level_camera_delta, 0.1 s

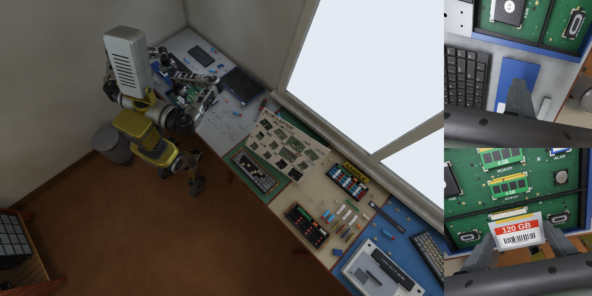R -304 1188 918, 1 100 0, 67 -1 -74, 77. L -407 1189 1124, 0 100 0, -75 0 -66, 0. Base. Camera 1268, -2 91 41, 100 2 0

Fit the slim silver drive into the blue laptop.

R484522507501501500490 L500500500 B500500500
